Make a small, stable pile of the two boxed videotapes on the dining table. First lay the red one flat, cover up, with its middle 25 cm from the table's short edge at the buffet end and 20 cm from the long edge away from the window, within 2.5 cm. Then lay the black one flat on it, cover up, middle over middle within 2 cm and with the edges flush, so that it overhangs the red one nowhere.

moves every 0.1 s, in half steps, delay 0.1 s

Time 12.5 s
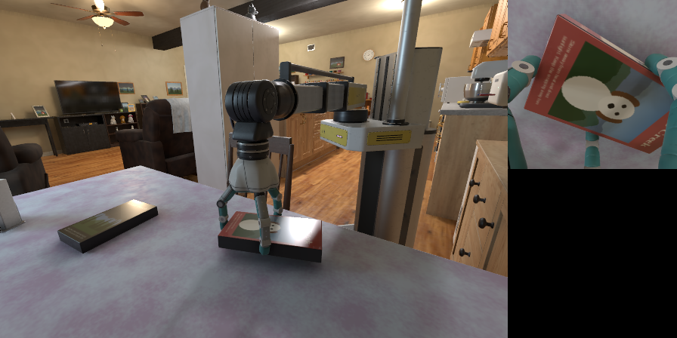C517 R500563354499600498596501473117t500435647i560534648m444532647e513502377

R552496452481520507500
R562496444486526503500
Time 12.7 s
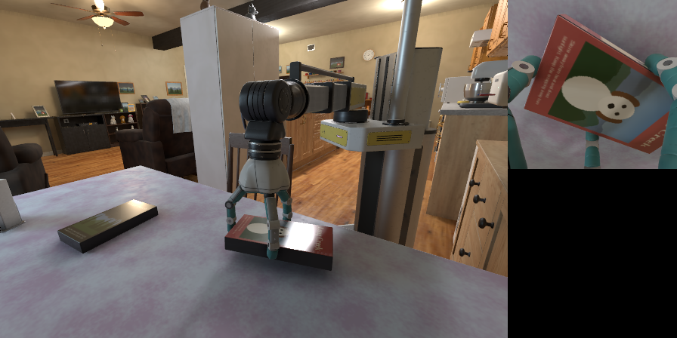C517 R505563350495600492595502467117t500435647i559535648m444532647e518502377

R567498440495526497500
R564502438505526491500
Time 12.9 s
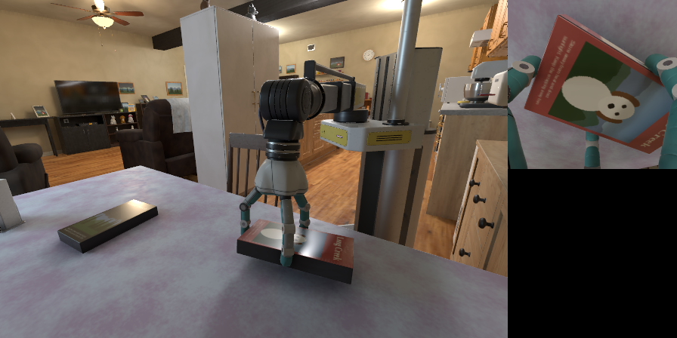C517 R511563344493599489591501458117t500435647i559535648m444532647e526502374

R556502443513524487500
R541502455513518489500t500507501i482495502m518494501
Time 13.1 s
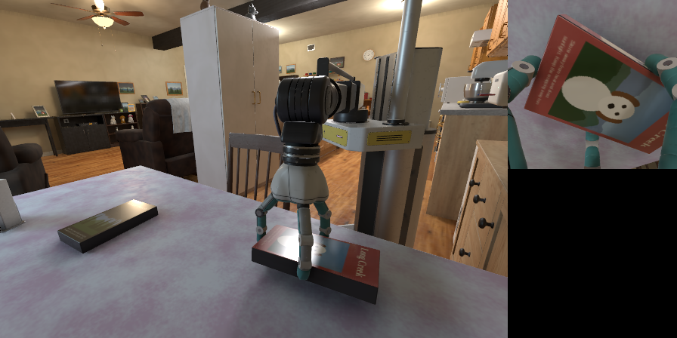C517 R518563337496600492586500450117t500435647i559535648m444532647e531502367

R527500472511510493500
R514498488508504495500
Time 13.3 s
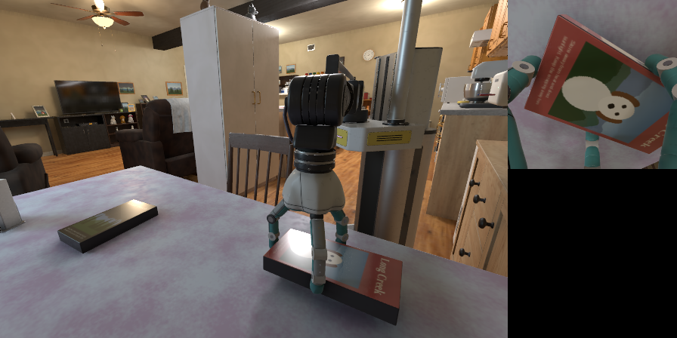C517 R522563333498600498583500445117t500435648i559535648m444533647e533502359

hold
hold
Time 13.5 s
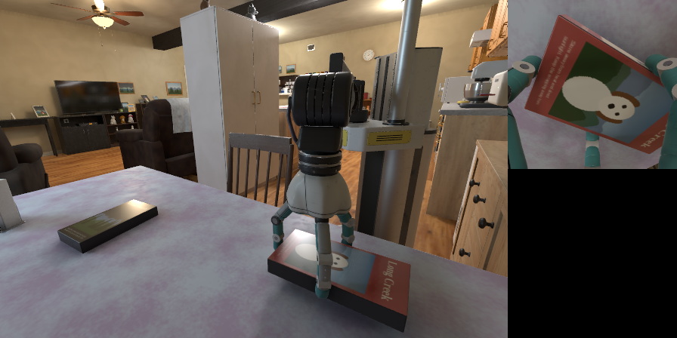C517 R524563332500600500583500444117t500435648i559535648m444533647e533502355

hold
hold
R500510500e499512502
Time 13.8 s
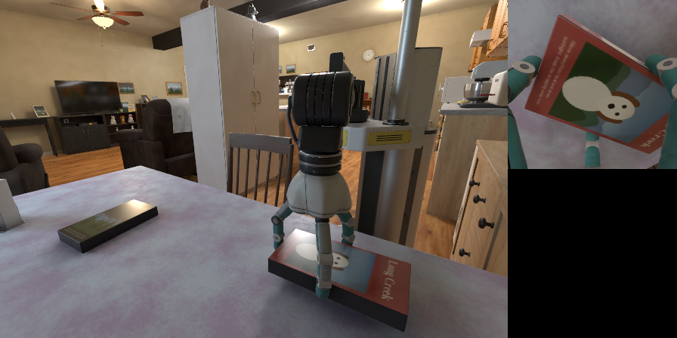C517 R524563332500600500583500444117t500435648i559535648m444533647e533502355

R500526500e499528502
R500536500e499538502
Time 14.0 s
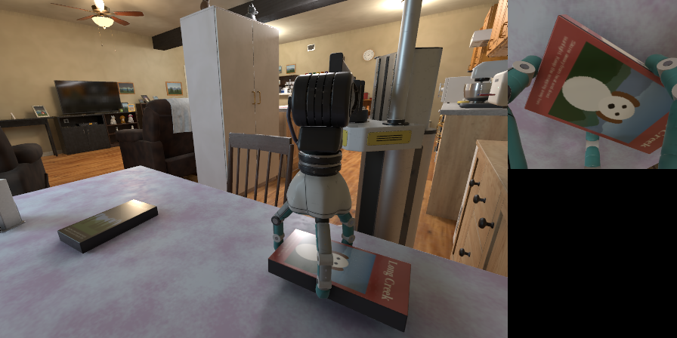C517 R524564332500600500583500444117t500435648i559535648m444533647e533502355

R499534502e499536502
R499520502e500522500
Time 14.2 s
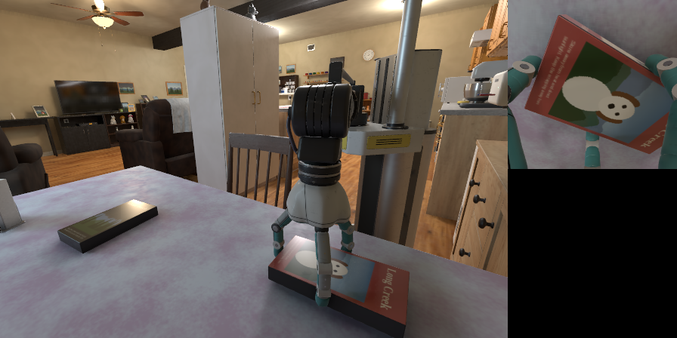C517 R524568332500600500583500444117t500435648i559535648m444533647e533506355

Rt500505500i481495501m518495501e500508500
hold
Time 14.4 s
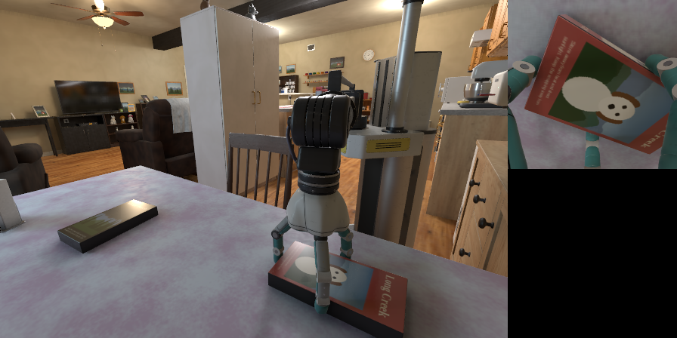C517 R523570332500600500583500444117t500435648i559535648m443533647e533509355

hold
R500502500t500504501i484495502m516494501
Rt500502500i492498501m508498501
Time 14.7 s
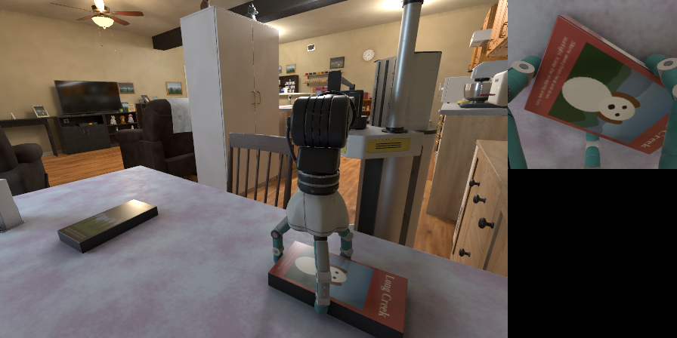C517 R523570332500600500583500444117t500435647i559535647m444533647e533509355

Rt500500501i500500501m500500501
R500500500t500499500i501500500m500501500
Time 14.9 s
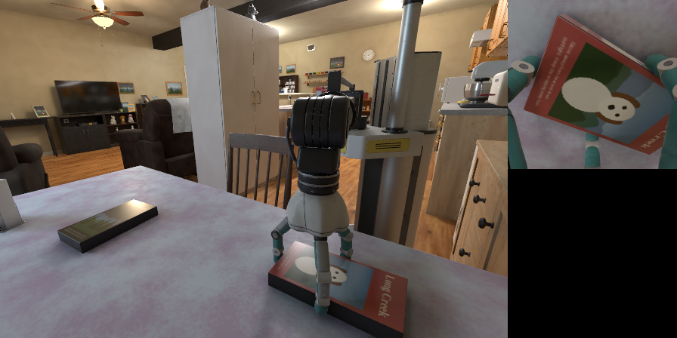C517 R524570332500600500583500444117t500435647i559535647m443533647e533509355

Rm500501500
Rt500499500i500501500m500501500
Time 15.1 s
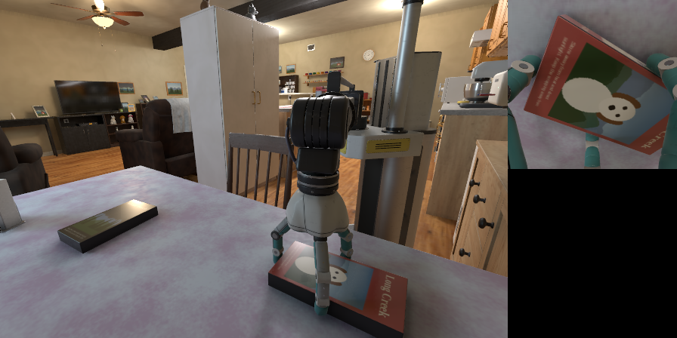C517 R523571332500600500583500444120t500433648i561535647m442533647e533509355

Rt500498500i501501500m499501500
Rt500494500i505504500m495503500
Rt500493500i508505500m491505500
Rt500489500i508504500m489506500
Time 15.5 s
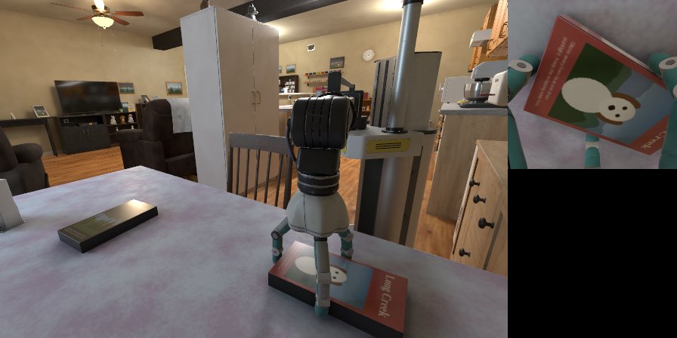C517 R524571332500600500583500444125t500431648i563537647m440535647e533509355

hold
Ri502500500
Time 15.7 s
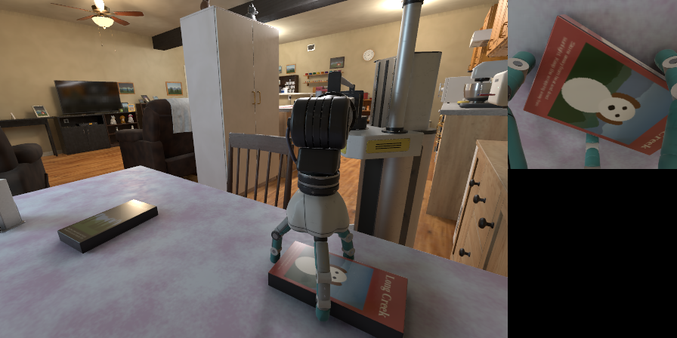C517 R524571332500600500583500444139t500425648i569541647m433539647e533509355

Rt500497499m499501500
R500496500
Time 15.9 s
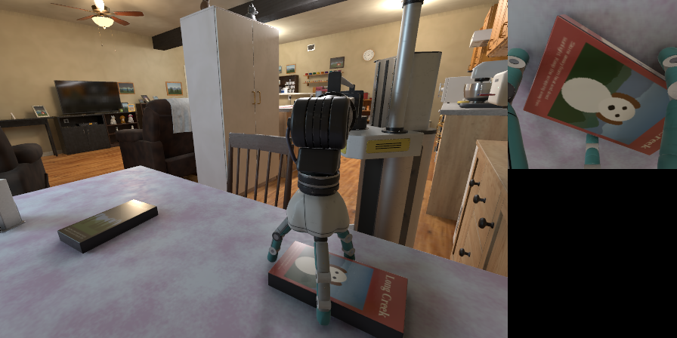C517 R524571332500600500583500444142t500420648i571541647m429541647e533509355

R500482500e500482500
R500466500e500466500
